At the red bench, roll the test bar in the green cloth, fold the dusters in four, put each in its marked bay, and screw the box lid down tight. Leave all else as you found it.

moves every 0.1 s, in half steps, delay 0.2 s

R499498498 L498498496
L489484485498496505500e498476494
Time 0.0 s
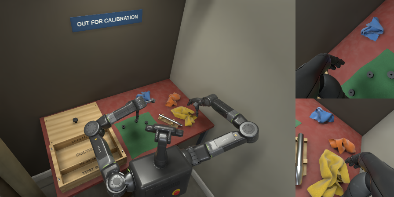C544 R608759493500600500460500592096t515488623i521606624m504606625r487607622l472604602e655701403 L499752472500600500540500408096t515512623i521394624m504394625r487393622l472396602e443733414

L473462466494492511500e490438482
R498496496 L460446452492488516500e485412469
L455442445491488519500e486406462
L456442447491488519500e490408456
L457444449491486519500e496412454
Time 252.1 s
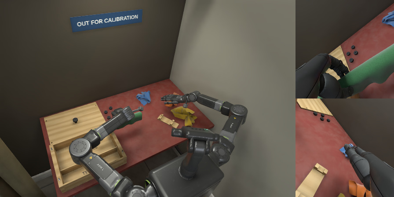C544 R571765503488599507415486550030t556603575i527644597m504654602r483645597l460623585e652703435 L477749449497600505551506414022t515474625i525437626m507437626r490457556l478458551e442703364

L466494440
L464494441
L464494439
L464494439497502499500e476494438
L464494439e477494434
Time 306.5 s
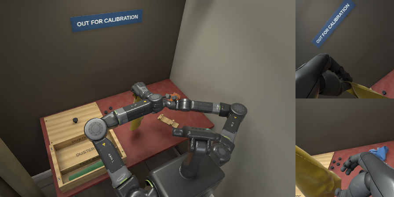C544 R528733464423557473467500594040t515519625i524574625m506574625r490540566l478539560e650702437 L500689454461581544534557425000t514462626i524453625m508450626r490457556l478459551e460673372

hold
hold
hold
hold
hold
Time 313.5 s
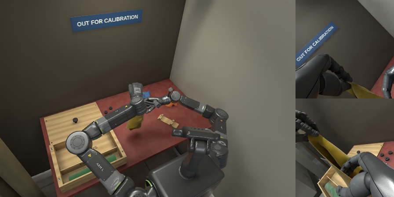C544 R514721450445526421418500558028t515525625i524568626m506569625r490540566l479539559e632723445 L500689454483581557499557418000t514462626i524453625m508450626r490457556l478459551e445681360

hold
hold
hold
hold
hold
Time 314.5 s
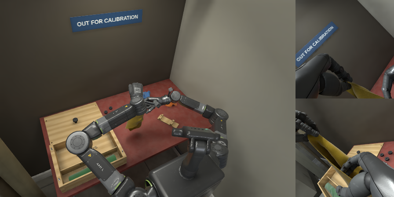C544 R514721450444526421418500558028t515525625i524568626m506569625r490540566l479539559e632723445 L500689454483581557499557418000t514462626i524453625m508450626r490457556l478459551e445681360

hold
hold
hold
hold
hold
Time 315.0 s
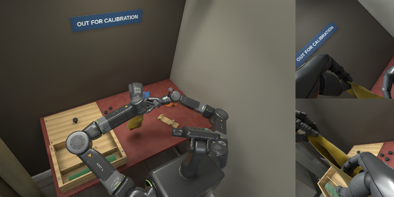C544 R514721450444526421418500558028t515525625i524568626m506569625r490540566l479539559e632723445 L500689454483581557499557418000t514462626i524453625m508450626r490457556l478459551e445681360

hold
hold
R500514500
R501528502
R503536501500502500500e503512497
R503536501
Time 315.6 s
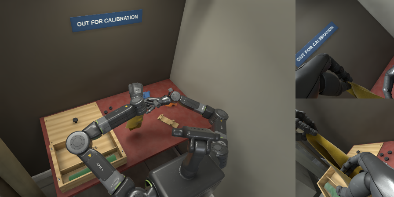C544 R514723451445526421418500558028t515525625i524568626m506569625r490540566l479539559e632723444 L500689454483581557499558418000t514462626i524453625m508450626r490457556l478459551e445681360

R501536502
R498536501
R496536502
R496536502
R494534502
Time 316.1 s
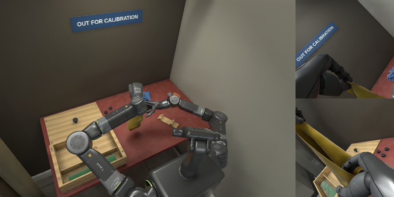C544 R515733452444526422419500558028t515525625i524568626m506569625r490540566l479539559e632728443 L500689454483581557499557418000t514462626i524453625m508450626r490457556l478459551e445681360

R494534502
R494534502
R494534502
R496520500
hold
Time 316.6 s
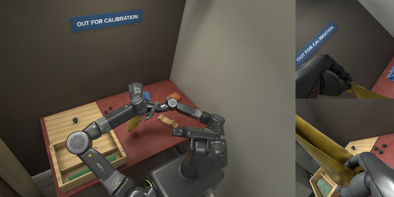C544 R514743453444526421419500558028t515525625i524568626m506569625r490540566l479539559e630733442 L500689454483581557499557418000t514462626i524453625m508450626r490457556l478459551e445681360

hold
hold
hold
R499498498
hold
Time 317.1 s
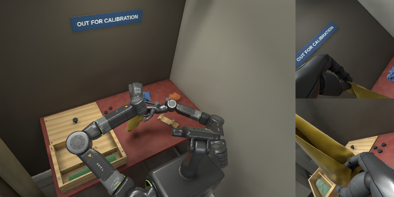C544 R513745453444526422419500558028t515525625i524568626m506569625r490540566l479539559e630735442 L500689454483581557499558418000t514462626i524453625m508450626r490457556l478459551e445681360

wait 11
R499492498t500505500i500496500m500497500
R498486501t500507500i500494500m500495500
R498482501t500507500i500494500m500495500
R498482501t500506500i500494500m500495500e498488505
Rt500506500i500494500m500495500e499490503
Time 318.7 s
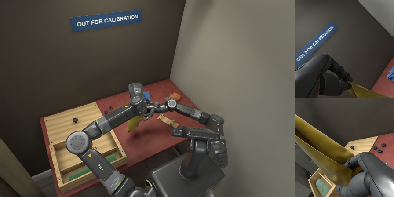C544 R513744454444526422419500558022t515529625i524565626m506566625r490540566l479539559e629734442 L500689454483581557499557418000t514462626i524453625m508450626r490457556l478459551e445681360

R499494498t500505500i500494500m500495500
Rt500506500i500494500m500495500
Rt500506500i500493500m500495500
Rt500506500i500493500m500495500
Rt500507499i500492498m500495500
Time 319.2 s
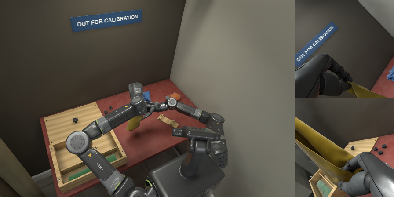C544 R513742454444526422419500558005t515537625i524556626m506558625r490540566l479539559e629732443 L500689454483581557499558418000t514462626i524453625m508450626r490457556l478459551e445681360

Rm500494500
Rt500503499i499497499m500493499
Rm500493499
Rt501509497i498495498m500496497
Rt502516495i498493497m499495496r500500497l500501498
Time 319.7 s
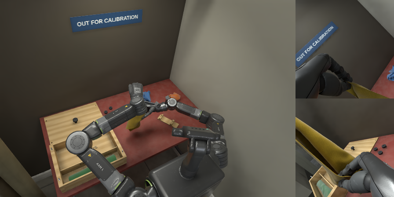C544 R513742454444526422419500558000t514539626i525549625m506553627r490540566l479539559e629733443 L500689454483581557499557418000t514462626i524453625m508450626r490457556l478459551e445681360

Rt503521493i497491497m499493495l501500497
Rr500500497l501500497
Rr500500497l501500498
Rr500500497l500500498
Rr500500497l500500498
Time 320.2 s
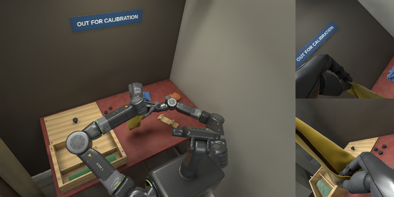C544 R513742454444526422419500558000t514540625i524548625m506552626r490540563l479539557e629732443 L500689454483581557499558418000t514462626i524453625m508450626r490457556l478459551e445681360

Rr500500497l500500498
Rl500501498
Rr500501498l500501498
Rr500501498l500501498
hold
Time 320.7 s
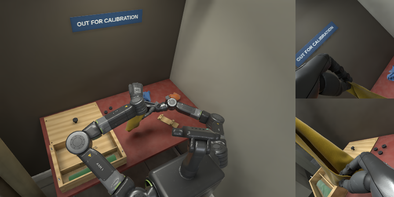C544 R513742454444526422419500558000t514540625i524548625m506552626r490540559l479540553e629732443 L500689454483581557499558418000t514462626i524453625m508450626r490457556l478459551e445681360

Rr499501499l500501499
hold
Rr500501499
Rr500502499
hold
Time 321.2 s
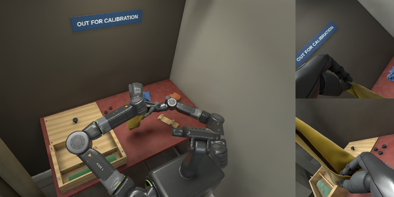C544 R513742454444526422419500558000t514540625i524548625m506552626r490541557l478541551e629732443 L500689454483581557499558418000t514462626i524453625m508450626r490457556l478459551e445681360

R503494503504500498500 L497500497
R511490511509502496500 L495502498497500499500
R516486517512504493500 L493504499497498497500
R519486518514504492500 L493504499495498498500
R519484520516504491500 L491506499495498498500
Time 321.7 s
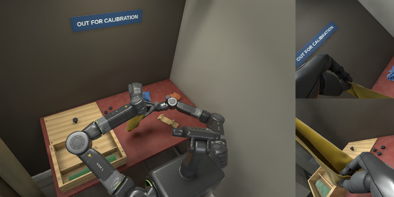C544 R514741456444529423419500559000t514540625i524548625m506552626r490543556l478541551e630731443 L500690454484581556499557418000t514462626i524453625m508450626r490457556l478459551e444681360

R519484520518504490500 L491506499495498498500
R521482524517504489500 L489506500495498498500
R522480526519504488500 L489508500495498498500
R523480525521506487500 L487510501494498496500
R524480527521506487500 L486510502492498497500
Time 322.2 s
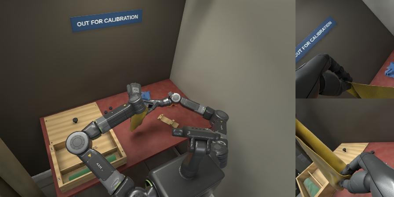C544 R519738462444544430421498562000t514540625i524548625m506552626r490543556l478541551e634724444 L498692455484584552502553415000t514462626i524453625m508450626r490457556l478459551e444682360

R522480527521506487500e510464502 L486510502492498497500
R519480531522506486500 L486514504492498497500
R519480529525506487500 L485516506494498496500
R517480530524506485500 L483516507494498496500e500500500
R514480529524506485500 L482518510492498497500
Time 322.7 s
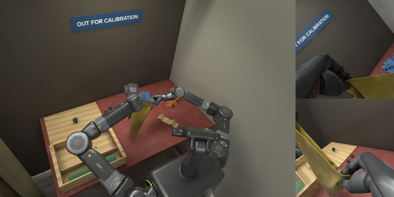C544 R525734471447562443424495565000t514540625i524548625m506552626r490543556l478541551e637716444 L494695456486588546505547412000t514462626i524453625m508450626r490457556l478459551e444683361

R511478530524506485500 L482518510492496497500
R508482529524506485500 L483524511491496495500
R506482530523506484500 L482524514491496495500
R502482530523506484500 L479524517491496495500
R499482529525506483500 L480526519493496494500
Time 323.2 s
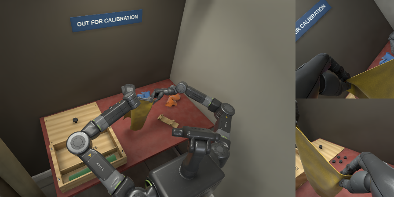C544 R529731480453579460427490568000t514541625i524548625m506552626r490543556l478541551e637709444 L490701459488591539509540409000t514462626i524453625m508450626r490457556l478459551e444685361

R494486526524506485500 L480528519494496496500
R494484526524506485500 L481528521492494497500
R491486525523504484500 L481528521492494497500
R491486525522504486500 L481530521493496494500
R490488522521506487500e478476505 L480530519494496496500e502512506
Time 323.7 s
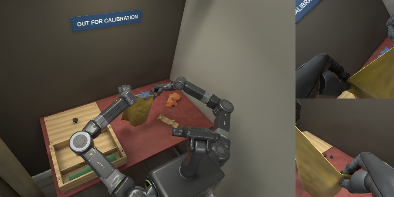C544 R529728489464591481429486569000t514541625i524548625m506552626r490543556l478541551e632704446 L485709465490594532514533407000t514462626i524453625m508450626r490457556l478459551e446688365

R489490520521506487500 L480528519494496496500
R489488520521504487500 L482524519494496496500
R489492520519504488500 L484526518494496496500
R488490518517504489500 L485522517497496497500
R489492515515504489500 L485522517497496497500
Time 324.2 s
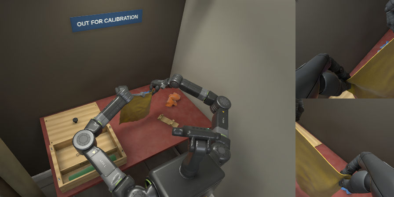C544 R527726496475597499430482569000t514541625i524549625m506552626r490543556l478541551e627698447 L481717470493597525519526405000t514462626i524453625m508450626r490457556l478459551e448691368

R490492513514504492500 L487518514497498497500
R490492513514504492500 L488518512495498498500
R495492509510502494500 L490512506
hold
hold
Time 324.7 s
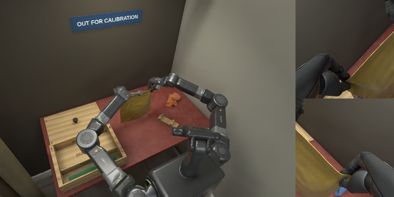C544 R525724502484598513431479569000t514541625i524549625m506552626r490543556l478541551e621696449 L478723475495598521522521405000t514462626i524453625m508450626r490457556l478459551e450694371

hold
hold
hold
hold
hold
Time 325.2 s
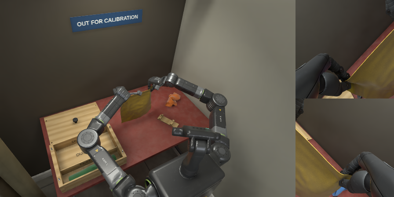C544 R525724502485598515430479569000t514541625i524549625m506552626r490543556l478541551e621695449 L477724476495598520522521405000t514462626i524453625m508450626r490457556l478459551e450695372

hold
hold
hold
hold
hold
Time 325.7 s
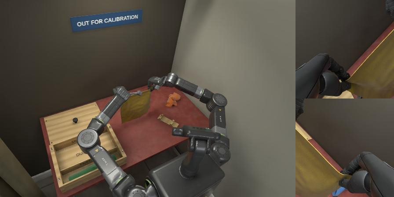C544 R525724502485598515430479569000t514541625i524549625m506552626r490543556l478541551e621695449 L477724476495598520522521405000t514462626i524453625m508450626r490457556l478459551e450695372

hold
hold
hold
hold
hold
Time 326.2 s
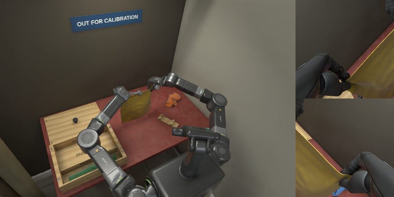C544 R525724502485598515430479569000t514541625i524549625m506552626r490543556l478541551e621695449 L477724476495598520522521405000t514462626i524453625m508450626r490457556l478459551e450695372

hold
hold
hold
hold
hold
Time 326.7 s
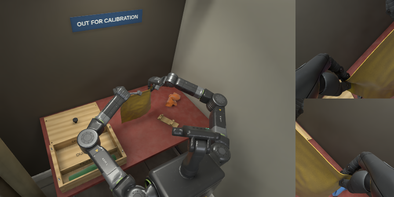C544 R525724502485598515430479569000t514541625i524549625m506552626r490543556l478541551e621695449 L477724476495598520522521405000t514462626i524453625m508450626r490457556l478459551e450695372

hold
hold
hold
R499502498e496510502 L499502498499500503500
R498508501 L498506501499502507500
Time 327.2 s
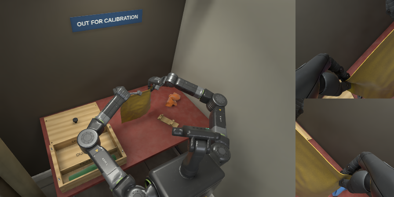C544 R525724502485598515430479569000t514541625i524549625m506552626r490543556l478541551e621695449 L477724476495598520522521405000t514462626i524453625m508450626r490457556l478459551e450695372

R496514502499498498500 L498512501497502512500
R495510504 L497510503497502514500
R496516502497498499500 L497518503495502515500
R497518503 L497518503495502515500
R495518504499498498500 L499518503494502518500
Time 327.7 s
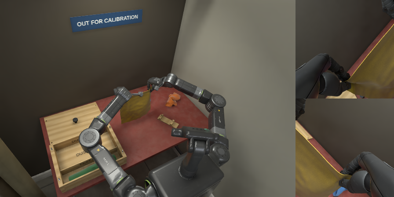C544 R524726503486598514430480568000t514541625i524549625m506552626r490543556l478541551e620697449 L477726477488598519520521404000t514462626i524453625m508450626r490457556l478459551e452695373

R495518504499498498500 L498518501494502518500
R497516503499498498500 L497516503496502517500
R497514503 L496514502495502515500
R496512502500498500500 L498512501497502512500
R498510501 L498510501498502510500
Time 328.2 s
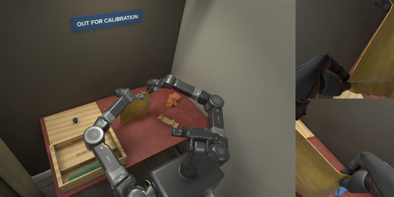C544 R523732505487598512428482567000t514541625i524549625m506552626r490543556l478541551e618700450 L476731478474596515515519403000t514462626i524453625m508450626r490457556l478459551e456696377

L497506499
R499500498499500498500 L498502496499500503500
hold
R501498497
hold
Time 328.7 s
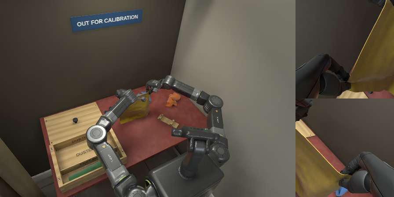C544 R522734506487598512428482567000t514541625i524549625m506552626r490543556l478541551e617701450 L476734479468594513513518402000t514462626i524453625m508450626r490457556l478459551e458696378

hold
hold
hold
hold
hold
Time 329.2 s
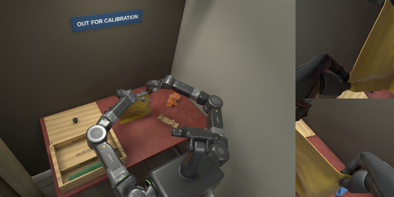C544 R522734506487598512428483567000t514541625i524549625m506552626r490543556l478541551e617701450 L476734479467594512513517402000t514462626i524453625m508450626r490457556l478459551e458696378

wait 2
R501494497 L498490496499500498500
R501488497 L498482496
R500486496499500498500 L498476494498498496500
R502486495 L498476494498498494500
R502486495498500496500 L500476494
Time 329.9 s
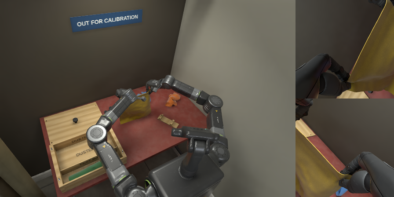C544 R523733506487598512428483567000t514541625i524549625m506552626r490543556l478541551e617700450 L476732479468594512513517402000t514462626i524453625m508450626r490457556l478459551e458695378

R504486494 L501478491500498496500
R504488490497498499500 L502482488500498494500
R505492487497498499500 L501486487498498494500
R508496484499500498500 L506492482
R511500480 L509498479e492492490
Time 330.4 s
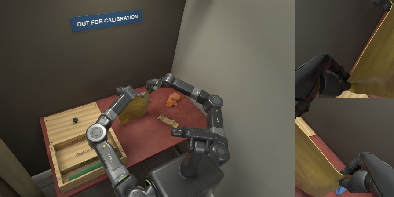C544 R523731504489599510427485567000t514541625i524549625m506552626r490543556l478541551e617699450 L476728478472595510516515402000t514462626i524453625m508450626r490457556l478459551e458693378

R514506477 L509504475
R515508474 L510508472
R515510470 L513510469
R517510469 L515512468
R518512466e528498495 L516514465
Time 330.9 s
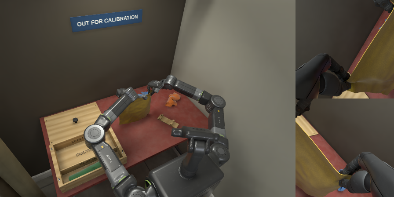C544 R526732500490599510427486567000t514541625i524549625m506552626r490543556l478541551e621699449 L479728473472596509516514402000t514462625i524453625m508450626r490457556l478459551e456692376

R518514466 L518514464
R519516464 L517516463
R519518464 L517516463e486500487
R520524465 L517524463
R520528465 L516528465
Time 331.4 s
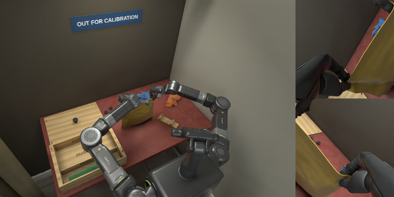C544 R530736492489599510427486567000t514541625i524549625m506552626r490543556l478541551e628700447 L483732465472596510516514402000t514462625i524453625m508450626r490457556l478459551e452694373

R519536464 L517538463
R519536464 L517536463
R519538464 L519538462
R519538464 L517538463
R519538464 L519538462
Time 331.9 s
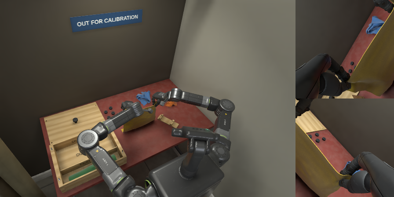C544 R535744483490599510427486567000t514541625i524549625m506552626r490543556l478541551e635703445 L488740457472596510516514402000t514462625i524453625m508450626r490457556l478459551e449697371

R519538464 L519538462e494514496
R519536464 L517536463e497510497
R519536464 L515536463
R518532466 L516532465
R518534466 L516534465
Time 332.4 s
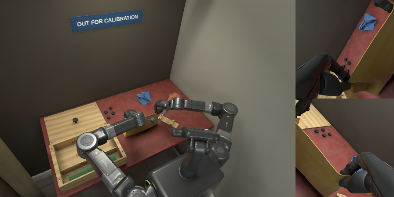C544 R540754475490599510427486567000t514541625i524549625m506552626r490543556l478541551e641707442 L493751448472596509516514402000t514462625i524453625m508450626r490457556l478459551e448701370

R517532469 L515530468
R516528471 L514530470
R514526472 L512528471
R513526475 L512526471
R513524475 L511524474
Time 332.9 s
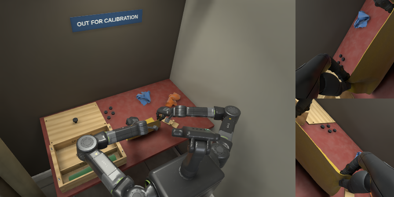C544 R544762467490599510427486567000t514541625i524549625m506552626r490543556l478541551e646711440 L497759441472596509516514402000t514462625i524453625m508450626r490457556l478459551e447706370

R514522477 L511522476
R512520477 L510522476
R511520480 L510520476e501506502
R509518481 L509518479
R507514482 L507514482
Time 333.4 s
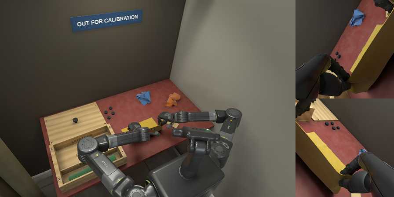C544 R547769462490599510427486567000t514541625i524549625m506552626r490543556l478541551e649713438 L500765435472596509516514402000t514462625i524453625m508450626r490457556l478459551e447710370

R506508489
L500502494
hold
hold
hold
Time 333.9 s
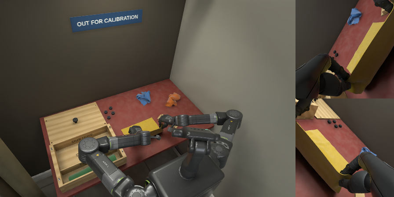C544 R549772459490599510427486567000t514541625i524549625m506552626r490543556l478541551e650715437 L502769432472596509516514402000t514462625i524453625m508450626r490457556l478459551e448711370

R497496503 L496498502
R493496509499500498500 L493496509497500499500
R489496515497500497500 L489496515
R488496518 L487496516497500497500
R488496518497500497500 L485498517497500497500
R486496519498500496500e481490512 L486498519495500498500
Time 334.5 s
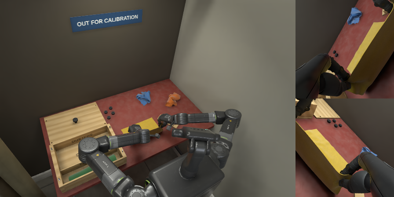C544 R548772461491599508427488567000t514541625i524549625m506552626r490543556l478541551e649715438 L500769435473596508516513402000t514462625i524453625m508450626r490457556l478459551e448711370

R485496521498500496500 L485498521
R486496523498500496500 L486498523497500497500
R484500524496500495500 L486500523495500498500
R483500527496500495500 L484502524495500498500
R483502527496500495500 L483504527494500496500
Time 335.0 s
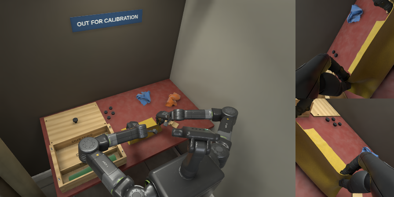C544 R544772467494600506427492568000t514541625i524549625m506552626r490543556l478541551e644713441 L497769441475597504517508402000t514462625i524453625m508450626r490457556l478459551e448711370

R484504529496500495500 L481508527494500496500e504498505
R482506529496500495500 L481510527494500496500e504500505
R482510529496500495500 L481512527493498494500e508504508
R481512527496500495500 L481516527493498494500e507510506
R481516527495500493500 L482520529494498496500e510510509
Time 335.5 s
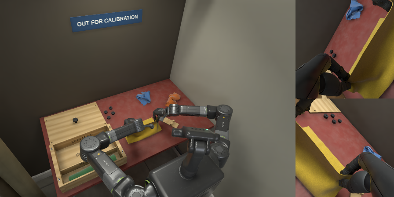C544 R540774475498600501426498568000t514541625i524549625m506552626r490543556l478541551e637713444 L493772448477597498517502402000t514462625i524453625m508450626r490457556l478459551e449711372

R481520527495500493500 L483524527493500494500
R483522527495500493500 L483526527493498494500
R484522524495500493500 L482528525493498494500
R486524523495500493500 L486528523493498494500
R489524520496500495500 L486528519494498496500
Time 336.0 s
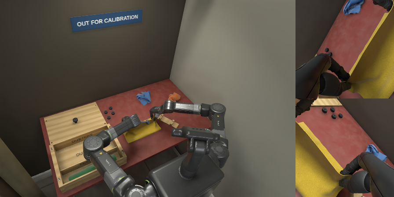C544 R535779482504600496426506568000t514541625i524549625m506552626r490543556l478541551e628714447 L489778456482598491519495402000t514462625i524453625m508450626r490457556l478459551e452714374

R490522517496500495500 L490524517496500495500
R490518513 L490524513496500495500
R493516509498500496500e480500504 L491522510498500494500
R494516507 L492520508498500494500
R494514507499500498500 L493516505
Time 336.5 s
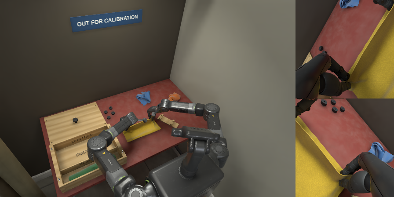C544 R533786487508599492427511567000t514541625i524549625m506552626r490543556l478541551e620717449 L486785461486598485520488403000t514462625i524453625m508449626r490457556l478459551e456718377

R495512504499500498500 L495514504498500496500
R498510505499500498500 L497514503
R498506501 L498508501
hold
hold
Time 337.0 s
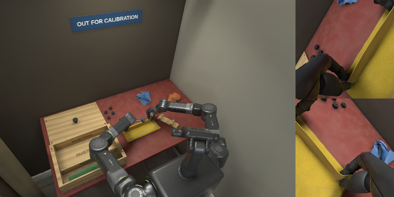C544 R532790489510599491427514567000t514541625i524549625m506552626r490543556l478541551e616718450 L485790463489598484519486403000t514462625i524453625m508449626r490457556l478459551e458722378

hold
Rt502515494i498493497m499494496r500500501 Lt503483494i498505498m498507496r500500501
R500498500t502504497i499502499m500502498r500498503l500499501 L497498499t502494497i500494501m499498498r500501502l500501501
Rt501491499i500512501m500510499r500499505l501498506 Lt501506499i500486502m499489499r500501505l501502506
Rt501487500i501515501m500512500r500499505l500498505 Lt501510499i501482501m499486499r500502505l500502505
R498496496t500486501i499514500m500511501r500499504l500499503 Lt501512500i499485499m499487500r500501504
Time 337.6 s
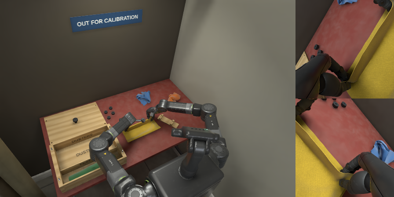C544 R532790489510599491427514567000t514541624i525552625m506554625r490542558l478541552e616718450 L485790463489598484519486403000t514461625i524450625m507447625r490457557l478459552e458722378

Rt500493500i499507499m500505500r500500502l500500502 Lt500507500i499492499m500494500l500500502
Ri499502499m500501500r500500502 Lt500502500i499498499r500500502
Rr500500502l501500502 Lm500501500r500500502l501500502
R497496499r500500502 L499496498i500501500r500500502
Rr500500502l500500502 L498496501r500500502l500500502
R496494502 L497494503l500500501
